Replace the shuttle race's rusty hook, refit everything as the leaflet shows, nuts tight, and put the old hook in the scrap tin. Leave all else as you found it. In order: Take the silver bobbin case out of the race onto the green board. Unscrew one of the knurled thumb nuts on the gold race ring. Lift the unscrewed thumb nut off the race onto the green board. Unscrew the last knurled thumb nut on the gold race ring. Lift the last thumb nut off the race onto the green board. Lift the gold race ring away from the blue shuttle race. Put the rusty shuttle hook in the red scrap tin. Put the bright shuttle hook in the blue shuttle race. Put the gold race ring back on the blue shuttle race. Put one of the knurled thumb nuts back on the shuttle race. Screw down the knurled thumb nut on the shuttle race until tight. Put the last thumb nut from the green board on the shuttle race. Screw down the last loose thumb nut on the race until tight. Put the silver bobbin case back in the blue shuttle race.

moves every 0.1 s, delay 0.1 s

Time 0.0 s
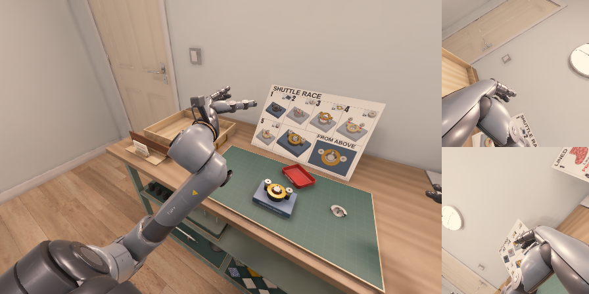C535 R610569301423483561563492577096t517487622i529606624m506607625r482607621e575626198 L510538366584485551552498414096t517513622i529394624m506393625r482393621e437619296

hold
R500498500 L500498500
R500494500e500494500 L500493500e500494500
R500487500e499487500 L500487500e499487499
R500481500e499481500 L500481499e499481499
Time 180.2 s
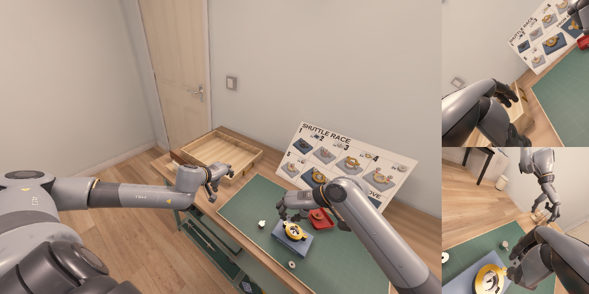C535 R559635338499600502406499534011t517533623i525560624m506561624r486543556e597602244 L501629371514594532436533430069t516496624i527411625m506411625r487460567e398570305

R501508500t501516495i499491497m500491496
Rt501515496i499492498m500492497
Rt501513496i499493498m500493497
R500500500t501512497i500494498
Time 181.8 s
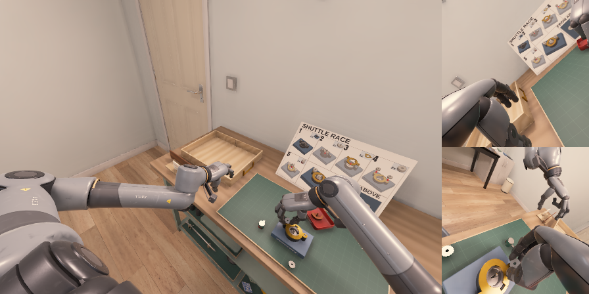C535 R558639338500600501405500533012t517532623i525559624m506561624r486543556e596602246 L501628371514594532436533430069t516496624i527411625m506411625r487460567e398570306

Rt500509497i500496498
Rt500505498i500498499m500497499
R500501500t500503499i500499500m500498500r500500501
R500499500t500505499i500498500m500497499r500500502
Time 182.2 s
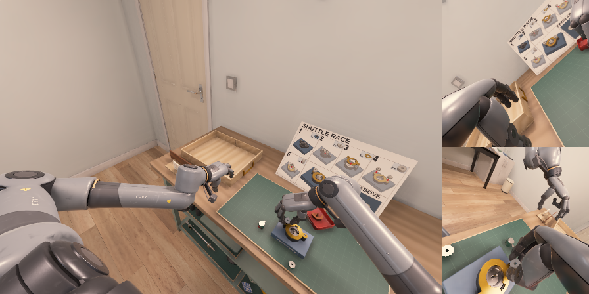C535 R558639338500600500405500533012t517532623i525560624m506561624r486543556e596602246 L501628371514594532436533430069t516496624i527411625m506411625r487460567e398570306

R501497500t501509498i500496499m500495498
R501495500t501510497i500495498
R500494500t501509498r500500499
R500495500t501507498i500496499
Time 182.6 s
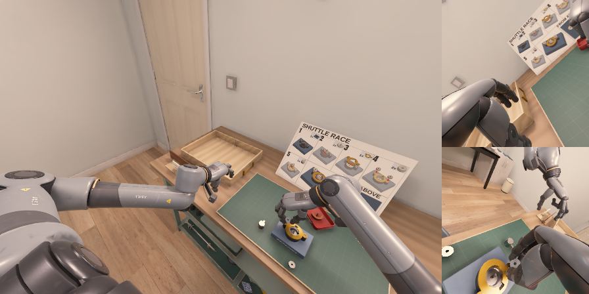C535 R558637338500600500405500533012t517532623i525559624m506561624r486543557e596601246 L501628371514594532436533430069t516496624i527411625m506411625r487460567e398570306

R500497500
hold
Ri500497499
Rm500496499
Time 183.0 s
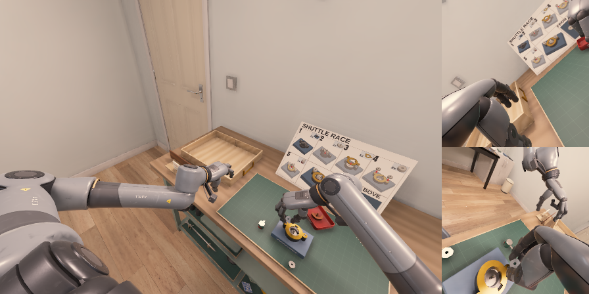C535 R558637338500600500405500533012t517532623i525560624m506561624r486543557e596601246 L501628371514594532436533430069t516496624i527411625m506411625r487460567e398570305

R500499500t500506499
R500492498505502498500
R502485495511505497500
R509484486514507498500t501505499i500498500m500497499r500500501
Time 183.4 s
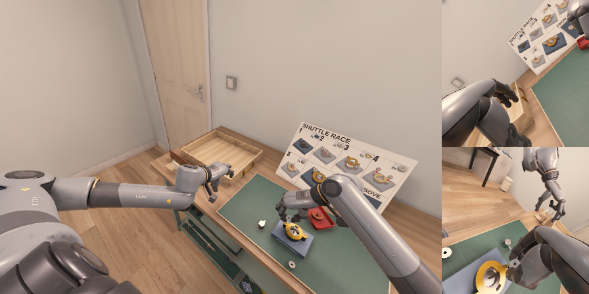C535 R559633337503599511407499537012t517532624i525560624m506561625r486543557e598603241 L501629371514594532436533430069t516496624i527411625m506411625r487460567e398570305

R517486477514508499500t500504499i500499500r500499502e510515454
R525490469513510499500t500503499m500498499r500499503
R529493465511511500500t500502499r500499503
R532497464506511502500r500499503
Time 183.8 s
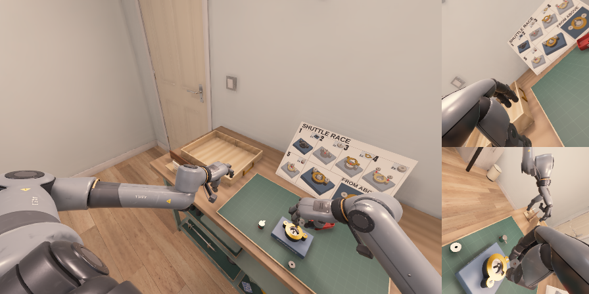C535 R571629324506596528414491550013t517531623i525560625m506561625r487541560e603608220 L501629371514594532436533430069t516496624i527411625m506411625r487460567e398570306

R533501465500511503500t500502500i500500499m500499500r500499503
R531506467493511504500t500504499i500499499m500498499
R529511471489511505500t501507499i500498500m500497499r500501500
R523519478488512505500i500497499m500496498r500501498
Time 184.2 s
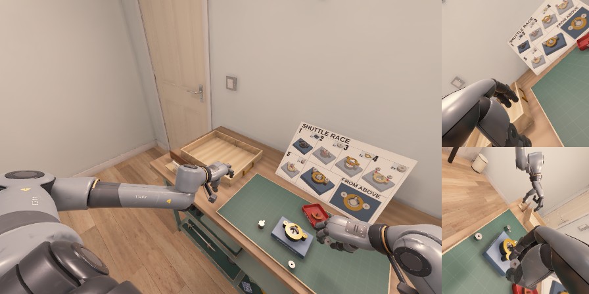C535 R583631312504598520423491563013t517531623i525560624m506561625r487541562e605607203 L501628371514594532436533430069t516496624i527411625m506411625r487460567e398570306

R517527484488512504500t501508498i500496499r500500497e496504491
R509531492489510503500t500506499i500497499r500500497
R504531498491508502500t500505499i500498500
R501526500494506501500t500503499m500498500r500501500
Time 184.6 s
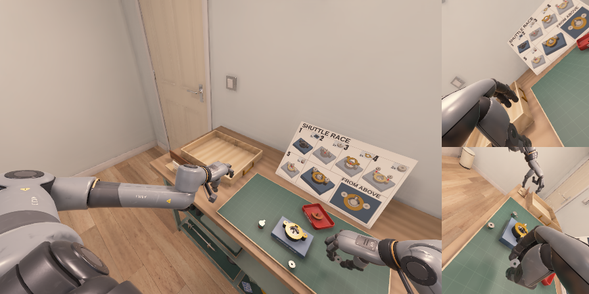C535 R587645307501600502435499576013t517531624i525560625m506561624r487541559e603609201 L501628371514594532436533430069t516496624i527411625m506411625r487460567e398570306

R500520500496505501500t500503499i500499500r500500501
R499512500t500502499r500500502
R500507500m500498499r500499503
R500504500m500499499r500499503
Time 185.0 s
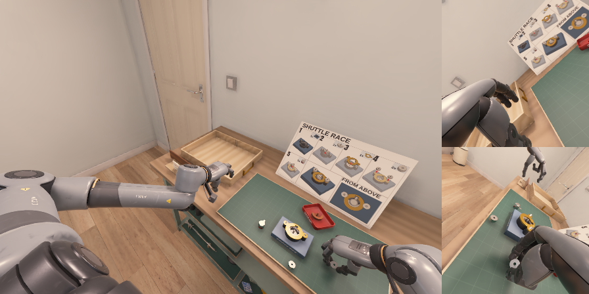C535 R587650307500600500437500578014t517531624i525560625m506561625r487541561e601610202 L501628371514594532436533430069t516496624i527411625m506411625r487460567e398570306

R500504500t500502500i500500499
R500504500r500500502
R500504500t500504499i500499499m500498499r500500501
Rt500507498i500497500m500497499r500500499
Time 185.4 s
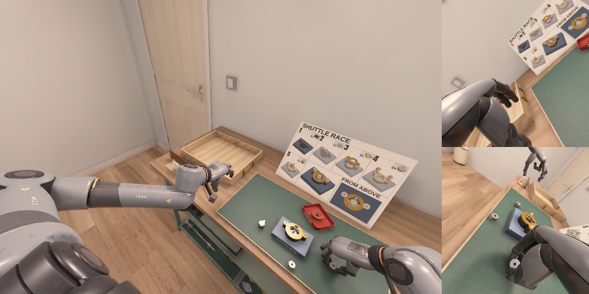C535 R587651307500600500437500578014t517531624i525560624m506562625r487541563e601611201 L501628371514594532436533430069t516496624i527411625m506411625r487460567e398570306

R500501499t500508498m500496499r500500497
Rt501509498i500496499m500495498
R500500500t501507498r500500497
Rt501505499i500498499m500497499
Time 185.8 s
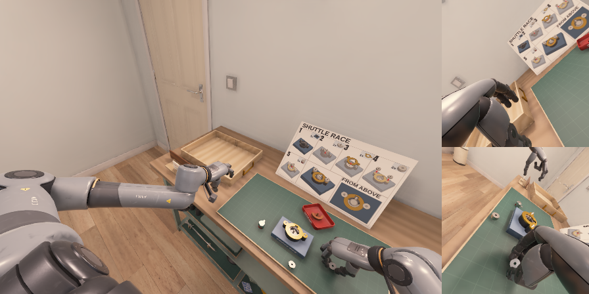C535 R587652307500600500437500578012t517532623i525560624m506561624r487541560e601611201 L501628371514594532436533430069t516496624i527411625m506411625r487460567e398570306

R500500500500501500500t500501500i500499500m500499500r500500501
R500500500500502500500t500499500i500501500m500501500
Rt500499500i500502500m500502500
R500499500t500498500i500502500m500502500
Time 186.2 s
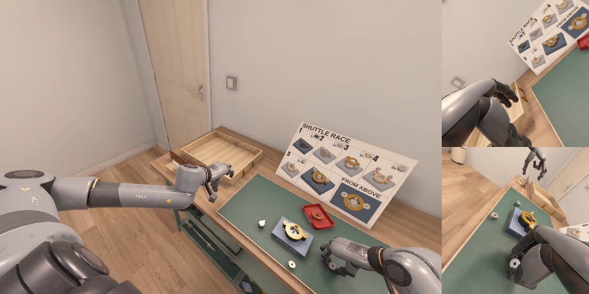C535 R587652307500600500439500579016t517530624i525562624m506563625r487541561e601611201 L501628371514594532436533430069t516496624i527411625m506411625r487460567e398570306

R500494500t500498500i500503500m500503500
R500488500t500495500i501507500m500506500r500500501
R500481500t500490500i501511500m500510500r500500503
R500478500r500500504
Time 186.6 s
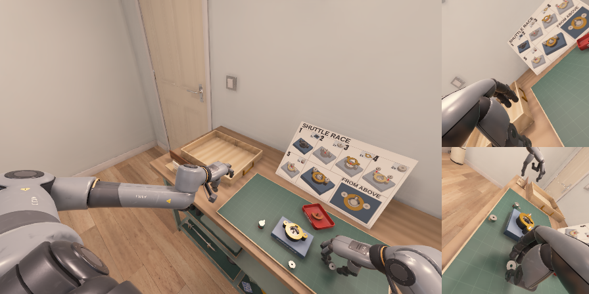C535 R587647307500600500439500579027t517526624i525568625m506569625r487541562e602610201 L501628371514594532436533430069t516496624i527411625m506411625r487460567e398570306

R500485500
Rt500498500r500500502
Rr500500502
hold
hold
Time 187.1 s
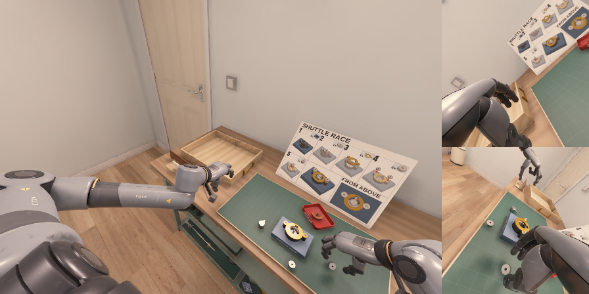C535 R587643307500600500439500579038t517520624i526573625m506574625r487541567e603609202 L501628371514594532436533430069t516496624i527411625m506411625r487460567e398570306

Rt500497500i500505501m500496498
Rt500487501i501515502m500483487
Rt500476500i502523501m500471468
Rt500472498i502525498m500476459
Rt501479497i502517497m500488465
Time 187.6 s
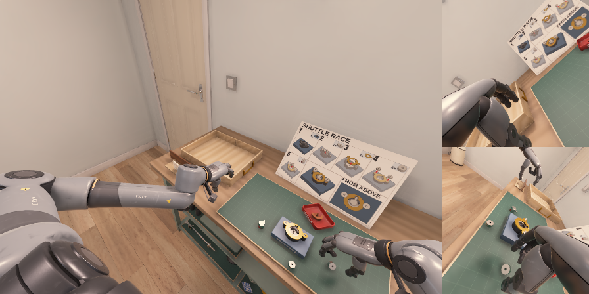C535 R587643307500600500439500579052t517503625i528592627m506550602r487541567e603609202 L501628371514594532436533430069t516496624i527411625m506411625r487460567e398570306

Rt500489498
Rm500500492
Rm500500498
hold
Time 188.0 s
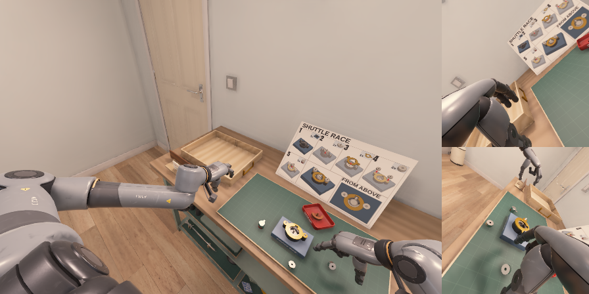C535 R587643307500600500439500579071t517487622i529605624m506544575r487541567e603609202 L501628371514594532436533430069t516496624i527411625m506411625r487460567e398570306

R500499500t500508502i499494501
R500494500500494500500t500514502i499488501
R500488500500487500500t500516499i499485499
R500485500501483500500t500512495i499488495
R500486500503483499500t500510489i499488488
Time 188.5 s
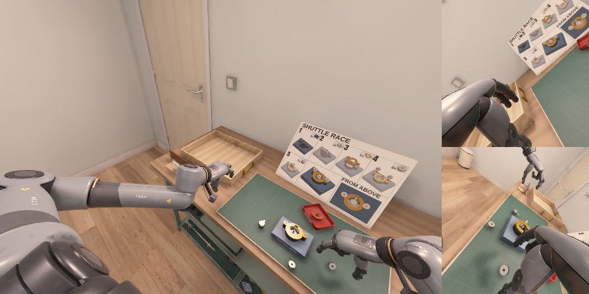C535 R587640307500600500429500571048t517502623i528590624m506544575r487541567e605606205 L501628371514594532436533430069t516496624i527411625m506411625r487460567e398570306

R499489498508486498500t500512486i499488486
R499493496512490498500t500511489i499489490
R498497494515494498500t500511494i499490495
R498500494517496497500t500500501i500500499
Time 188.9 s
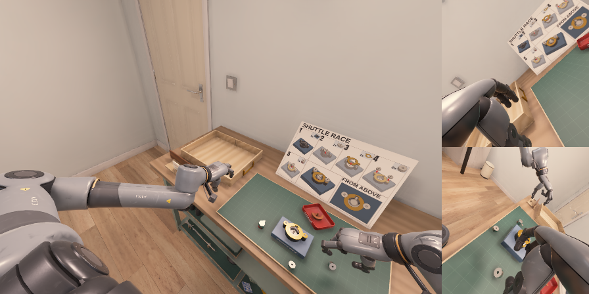C535 R587636307502599514417494556027t517517609i527575610m506544575r487541567e605606200 L501628371514594532436533430069t516496624i527411625m506411625r487460567e398570305

R498501495517497497500t501511497i499490496m500500498r500500498
R498501496517497497500t500503499i500497500m500500499r500499500
R498502496516496496500t501508496i500492497m500500499r500500499e484508477
R499504495515494495500t500497500i500502501m500500501r500500501
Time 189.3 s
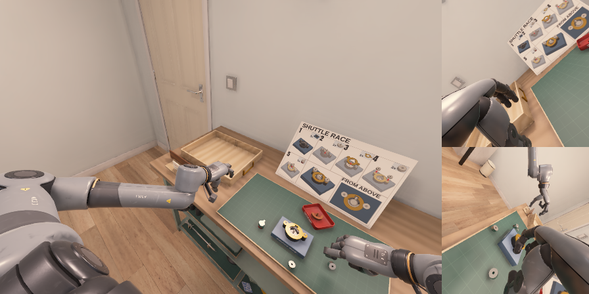C535 R587636306505592539414484549016t517524607i526568608m506544574r487540566e600609189 L501628371514594532436533430069t516496624i527411625m506411625r487460567e398570306

R499508496512491494500t500500499i500498500
R500512498507488492500t499498501i500503502
R500515499503486491500
R500515500500485491500t500499501
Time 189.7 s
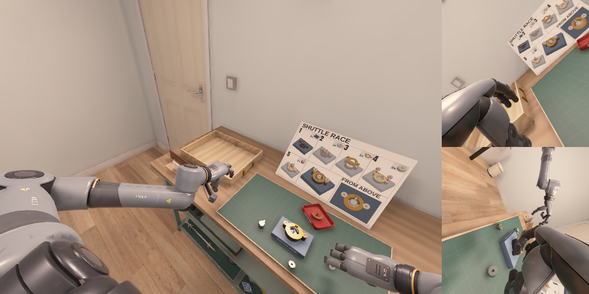C535 R586640305507584554405489530017t517523607i526569609m506544575r487540567e599609186 L501628371514594532436533430069t516496624i527411625m506411625r487460567e398570306

R500515499499486491500
R501514499499487492500
R501509499499491495500
R500503500
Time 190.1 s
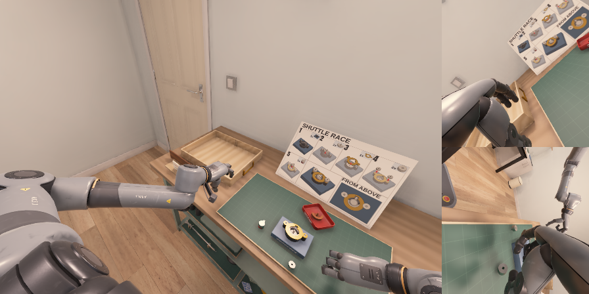C535 R587646305507584554401500513017t517523608i526569609m506544575r487541567e602607190 L501628371514594532436533430069t516496624i527411625m506411625r487460567e398570306

hold
hold
R500505503
R501510507500501499500
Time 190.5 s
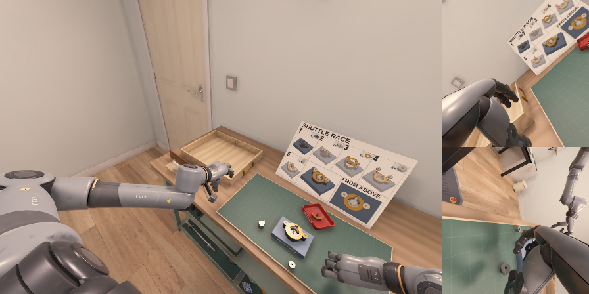C535 R586646305506584554401500512017t517523608i526569609m506544575r487541567e602608191 L501628371514594532436533430069t516496624i527411625m506411625r487460567e398570306

R502513509
R502514509
R502511508
R501508505
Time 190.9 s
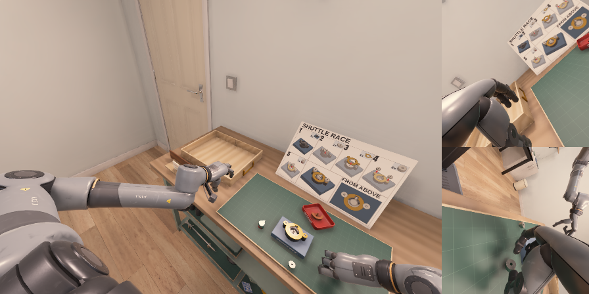C535 R587652309507584554401500513017t517523608i526569609m506544575r487541567e601609195 L501628371514594532436533430069t516496624i527411625m506411625r487460567e398570305

R500504502
R500501501
hold
Rt500503500i500497500
Rt500505500i500495500
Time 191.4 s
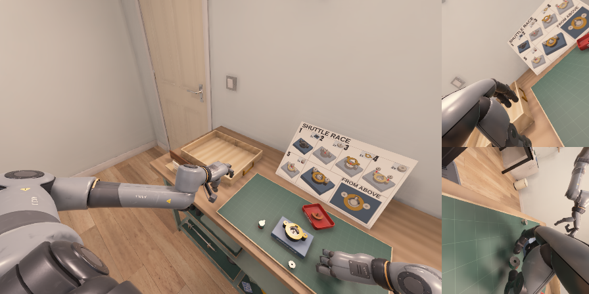C535 R587653310507584554401501513017t517523608i526569609m506544575r487541567e601610195 L501628371514594532436533430069t516496624i527411625m506411625r487460567e398570306

hold
Ri500495500
Rt500502500i500495500
Ri500495500
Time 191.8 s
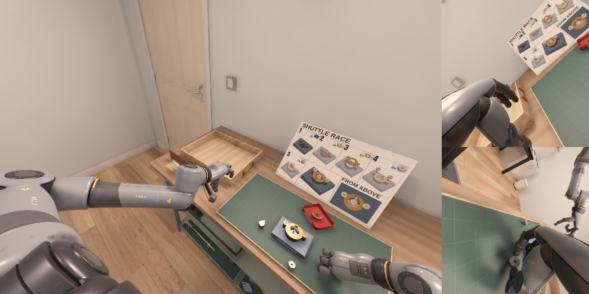C535 R587653310507584554401501513009t518528608i525562609m506544575r487541567e601610195 L501628371514594532436533430069t516496624i527411625m506411625r487460567e398570306

Rt500502500i500495500
Rt500500499i500499499
Rt500502498i500498498m500500497r500500497
hold
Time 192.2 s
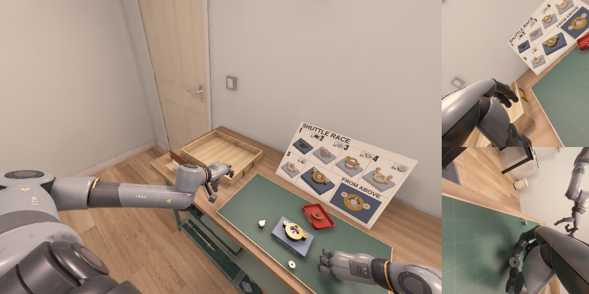C535 R587653310507584554401501513008t517528607i525560609m506544574r487541566e601610195 L501628371514594532436533430069t516496624i527411625m506411625r487460567e398570306

Rt501504499i500496499m500500497r500500497
Rm500500497r500500497
Rm500500497r500500497
Rt500501500i500498499m500500497r500500497
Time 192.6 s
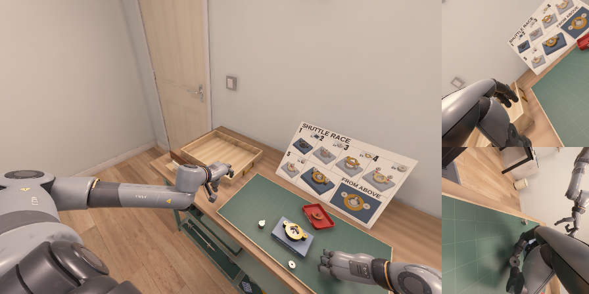C535 R587653310507584554401501513007t517529607i525560609m506544571r487541562e601610195 L501628371514594532436533430069t516496624i527411625m506411625r487460567e398570306

Rr500501498
hold
hold
hold
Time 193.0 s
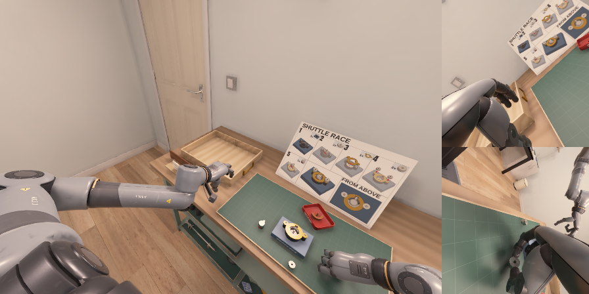C535 R587653310507584554401501513007t517529608i525560609m506544568r487541560e601610195 L501628371514594532436533430069t516496624i527411625m506411625r487460567e398570306

R500497500
R500495500
R500493500
R500492500
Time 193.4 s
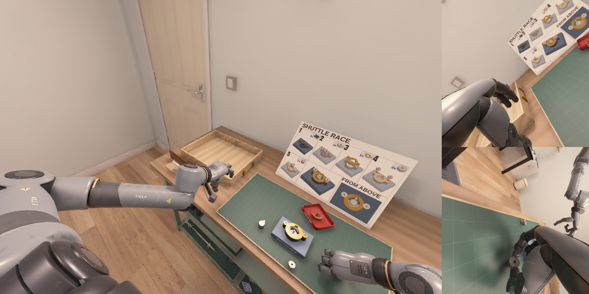C535 R587652310508584554401501513007t517529608i525560609m506544568r487541560e601609195 L501628371514594532436533430069t516496624i527411625m506411625r487460567e398570306

R500492500
R500493500
hold
hold
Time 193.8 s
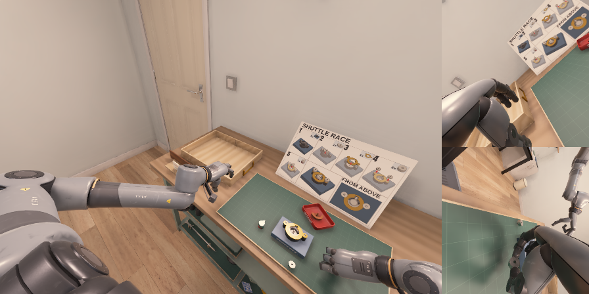C535 R587649310508584554401501513007t517529608i525560609m506544568r487541560e602609195 L501628371514594532436533430069t516496624i527411625m506411625r487460567e398570306

hold
R500491500500501501500
R500480500500502501500
R499471501499502501500
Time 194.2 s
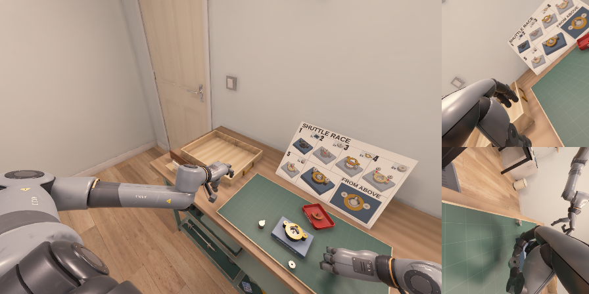C535 R587645310508584554401500514007t517529608i525560609m506544568r487541560e603608195 L501628371514594532436533430069t516496624i527411625m506411625r487460567e398570305

R497466504498502502500
R491467511493503503500
R485471518487504504500
R481481522484504504500
